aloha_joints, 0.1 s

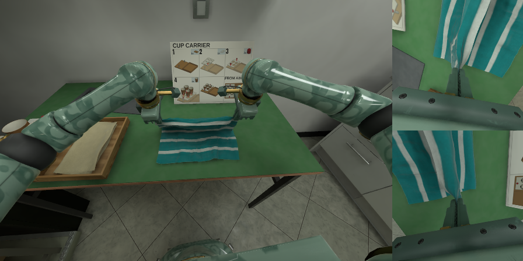R joints 87 49 -74 110 104 -111 9, 543 -232 123, 28 -2 -96, 95 -9 28, 2. L joints 82 21 -65 94 101 -124 12, 571 78 123, 28 -3 -96, -96 8 -28, 2. Torso joints 252. Base. Head -9 49. Camera 180 -12 484, 65 -10 -75, -15 -99 0
[1.430, 0.360, -1.139, 1.649, 1.770, -2.172, 0.218, 0.02, 1.527, 0.849, -1.285, 1.915, 1.823, -1.937, 0.165, 0.02, 0.252, 0.000, 0.000, 0.000, -0.150, 0.849]

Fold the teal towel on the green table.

[1.388, 0.403, -1.202, 1.723, 1.875, -2.183, 0.300, 0.00, 1.479, 0.878, -1.333, 1.977, 1.892, -1.938, 0.216, 0.02, 0.252, 0.000, 0.000, 0.000, -0.149, 0.849]
